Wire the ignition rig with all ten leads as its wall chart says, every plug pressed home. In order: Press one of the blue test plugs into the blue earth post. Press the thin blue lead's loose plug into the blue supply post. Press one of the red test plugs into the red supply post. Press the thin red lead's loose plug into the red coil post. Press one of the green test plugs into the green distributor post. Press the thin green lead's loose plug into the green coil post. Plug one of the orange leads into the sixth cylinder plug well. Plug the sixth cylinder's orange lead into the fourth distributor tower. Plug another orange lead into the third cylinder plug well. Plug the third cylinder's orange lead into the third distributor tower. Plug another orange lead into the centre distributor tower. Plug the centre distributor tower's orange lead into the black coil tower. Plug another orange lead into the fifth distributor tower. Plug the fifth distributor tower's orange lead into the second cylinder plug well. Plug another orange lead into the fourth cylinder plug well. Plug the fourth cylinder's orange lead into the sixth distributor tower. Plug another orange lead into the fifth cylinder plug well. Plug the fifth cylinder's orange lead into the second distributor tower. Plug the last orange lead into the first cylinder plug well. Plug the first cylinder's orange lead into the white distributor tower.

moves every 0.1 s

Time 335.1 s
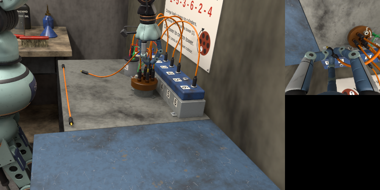C525 R516587510510599508539489592009t500490645i513504646m486505646e429491515

R543502508516507496500
R543503509516507496500
R542504510517507497500
R543506512517507497500
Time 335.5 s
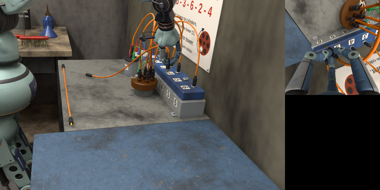C525 R533588513517595527546468583009t500490645i513503646m487505646e441506510

R541511517516507497500i488497494
R538515524515507497500m511496495
R529516526511506498500
R520514524508504499500t500503498
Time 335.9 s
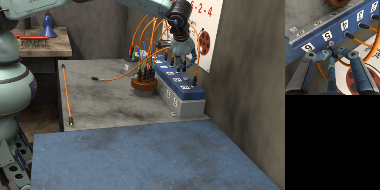C525 R552593523524585547552448568009t500490645i513503646m487505646e451525508

R512510518505502499500i488498495m510496495
R506507511503501499500t500504498i489498495m511496495
R502503505t500505498i488497495m512496495
Ri487497494m513496494
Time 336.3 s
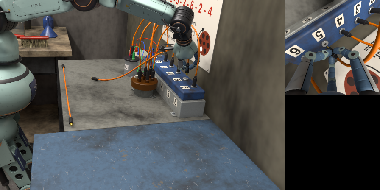C525 R555596529526582551553444564009t500490645i513503646m487505646e454531509

R500501500
Ri488497494m512496494
R500500500t500504498i489498495m511497495
Rt500503499i490499496m510497496
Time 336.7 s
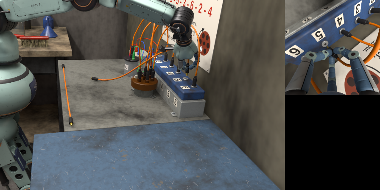C525 R555596529526582551553444564009t500490645i513503646m487505646e454531509

Rt500502499i491499496m509498496
Ri491499497m508498497
R500500500500501500500t500501499i492500497m507498497
R500501500500503502500t500501500i493500498m506499498
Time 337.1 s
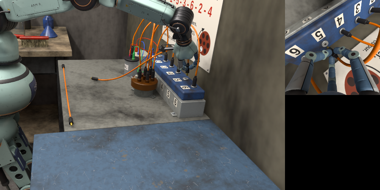C525 R555596529527582550554444563010t500490645i514504646m487505646e453530509

R499502500501505503500i493501498
R499503500501505504500t500501500
R499503499501505504500
R499504499t500499500i494501498m505499498
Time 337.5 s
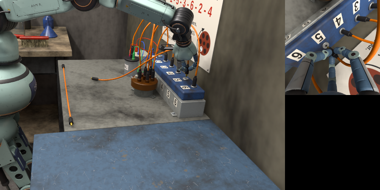C525 R555598529526583550561446558011t500490645i514504647m487506647e454531510

R499505499i495501499m504500499
R500505500
R501505500t500497501i497503500m502501500
R501504501
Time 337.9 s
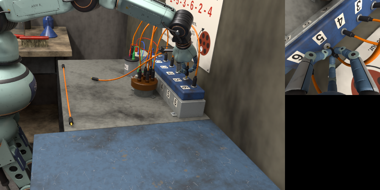C525 R555599529526583550561446558013t500488646i515506648m486507647e454531509

R500505500i496502499m503500499
Ri495502498
Ri494501498m503498499
Rm503497499
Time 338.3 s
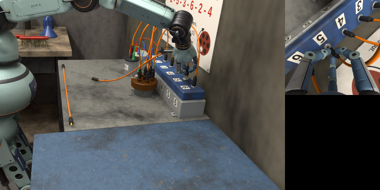C525 R555600528526583550561446558015t500487646i515508648m487509647e454532509

Ri493500497
R500502501i493499497m504496498
R500496501i492499497
R500490501i492499497m505496498
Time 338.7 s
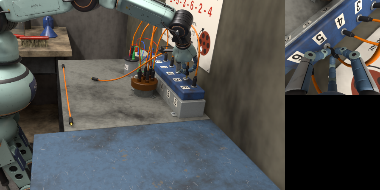C525 R555599529526583550561446558014t500487646i514507647m486508647e454531509

R500490500m506496498
Ri492500497
Ri491500497
Rm507497497
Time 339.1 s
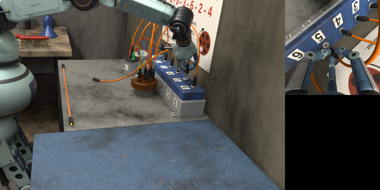C525 R555597529526583550561446558013t500487646i513507647m486506647e453530509

hold
Ri490500497m508498497
Ri490500496
hold
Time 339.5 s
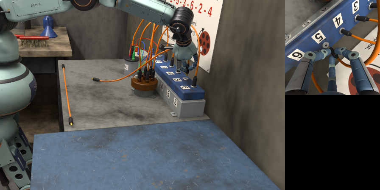C525 R555597529526583550561446558013t500487646i513507647m486506647e453530509

R500500500499501500500i490500496m509498496
R499501500496501501500
R498501500494500501500i489500495m510498496
R497503500
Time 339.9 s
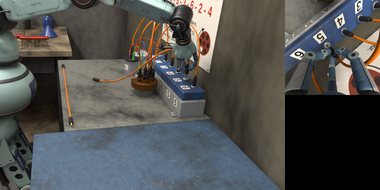C525 R554597528525586545562450561013t500487646i513507647m486506647e453529511

R498505500498500501500m510499496
R500506499m511499495
R502505500500500500500i488500495
R501504501
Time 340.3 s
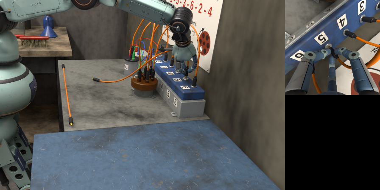C525 R554600528525586544562451561013t500487646i513507647m486506647e453530511

R500504501m512499495
hold
Ri487500495
Rm512498495
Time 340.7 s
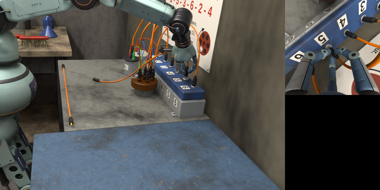C525 R554600528525586544562451561013t500487646i513507647m487507647e453530511

Rm513498495
R500502500i486499494
R500504499
R499507499m514498494
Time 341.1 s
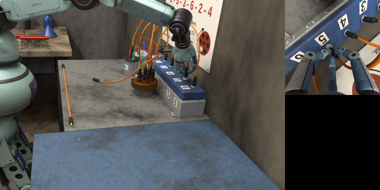C525 R554601528525586544562451561013t500487646i513508647m487508647e454530511

R499509500
R500509500m514497494
R501511500i485497493
R501512500
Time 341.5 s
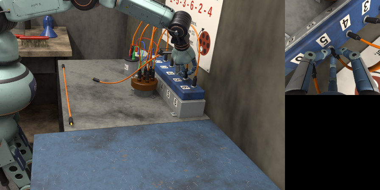C525 R554603528526586544562450561014t500487646i514509647m488509647e454530511

R500511501i484496493m513495494
R500508501m514494494
Ri483495493
Ri483494492
Rt500494500i488497493m509496494
R501505501m508496494
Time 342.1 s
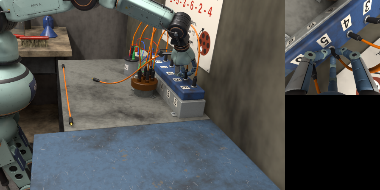C525 R554604528526586544561450561015t500485646i514509647m488509647e454531511

R500502501t500494500i490498493m506497494
Rt500496500i492498494m504497496
Ri493499495m504498497
Ri494499497m503498498
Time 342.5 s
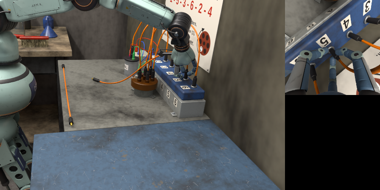C525 R554604528525586544562451561020t500479646i513509644m486509644e454531511

Ri495499497
Ri496499498m502499499
Ri497500499m501499500
Ri498500499m500499500
Ri498500500m500500501
Rt500496500i503502501m495502501
R501500500i504502501m494502501
Ri505503501m494503501
Ri505502501m496502501
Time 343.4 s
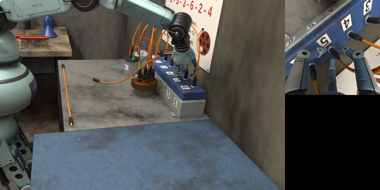C525 R554604528525586544562451561032t500475646i518512645m480512646e454531511

Ri504501501
Ri503500501
Ri503500501
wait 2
R496497495t500505500i496498500m504498500
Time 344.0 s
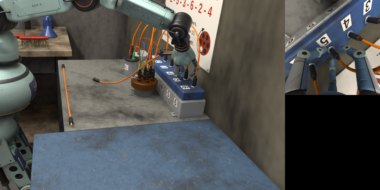C525 R554604528525586544562451561035t500475646i523512647m478513646e454531511

R492493488500499501500
R485488481501497502500t500501500i498500500m501499500
R478487476501496503500t500506498i491495497m508495497
R467487474501495504500t500501500i499500500m500499500
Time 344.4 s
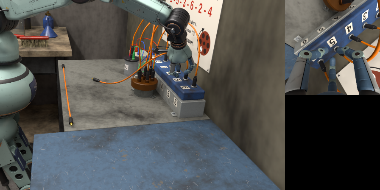C525 R546599519520586546561452563022t500480646i516509646m484509645e451524507

R457490476501493506500t500506498i492496497m507496497
R451497483501491507500t500498501i502501501m498501501
R448504490501490507500
R447506499502490507500
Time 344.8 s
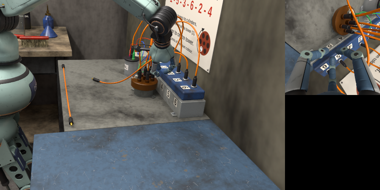C525 R524598513507587550556456570023t500480646i516509646m484509646e443511503

R447506506502490508500
R448506513501490508500m499501501
R449506519501490508500
R451505523502490508500
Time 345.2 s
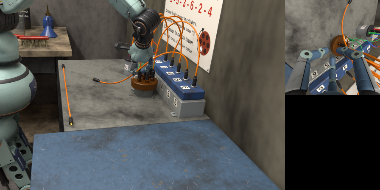C525 R501600520491585552550459576025t500479646i517510646m482510647e436500506

R453505526502490508500
R453505529502489508500
R455506531502489508500
R458507534501490508500
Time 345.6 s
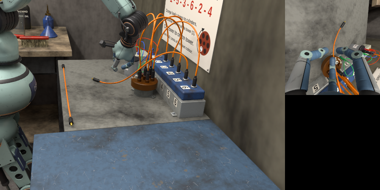C525 R481602533474582552543462582025t500479646i517510646m482510647e432494511

R461509537501490508500
R466511540502490507500
R470514543502490507500
R476518545502491507500
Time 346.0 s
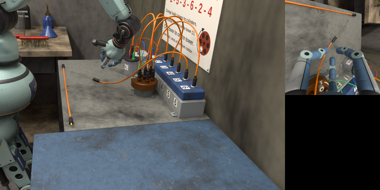C525 R467607548460578549535464586025t500479646i517510646m482510647e433494521

R481523544502491507500
R485531539502492507500
R487537532502493506500
R490537521502495504500
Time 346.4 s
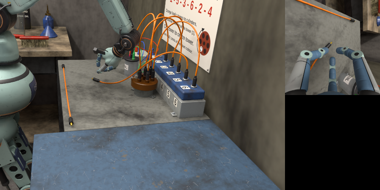C525 R459622567445571544527465590025t500479646i517510646m482510647e441505531

R494533512501496502500
R496522505
R498513502
R499506500500500500500
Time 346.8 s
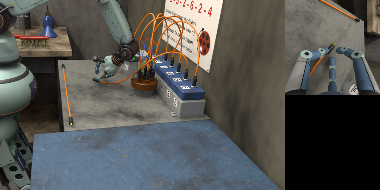C525 R458630569443570543525464590025t500479646i517510646m482510647e446513535

R500502500
hold
hold
hold
R497502502
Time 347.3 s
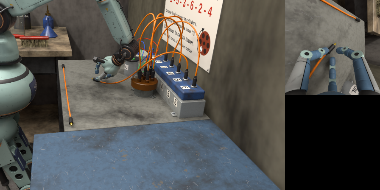C525 R458631569443570543525464590025t500479646i517510646m482510647e446513535

R494505503
R494508504501501500500
R495510503
R497511501
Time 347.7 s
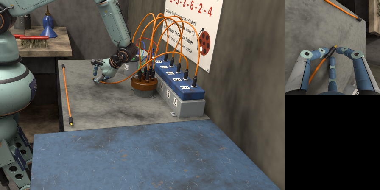C525 R455634571443569544526464590025t500479646i517510646m482510647e447515536

R499509501
hold
Rt500502501i496498500m504497500
hold
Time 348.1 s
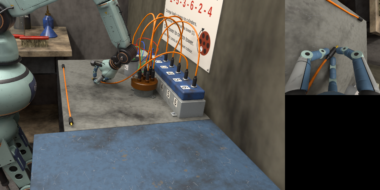C525 R455635571443569544526464590020t500483645i516509646m485510647e447516536

Rt500502501m504496500
R500503501t500498501i499500500m501498499
Rt500502499i494497497m506495496
Rt500507496i489493493m512491492
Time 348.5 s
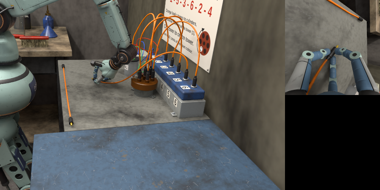C525 R455636570443569544526464590014t500485645i511507645m487509646e447516536

Rt500510495i486492491m515489490
Rt500509496i489493493m513490492
hold
Ri489494494
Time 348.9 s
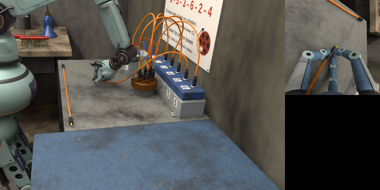C525 R455636571443569544526464590012t500485644i511505644m489509645e447516536

Rm511490493
hold
R500498501
R500492501
R500485500
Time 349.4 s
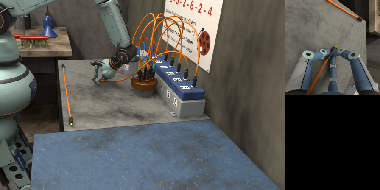C525 R455634571443569544526464590010t500485645i508504643m489509645e447515536

R500480499t500506497i498500499m505491496
R500486499t500507497
R500495500
hold
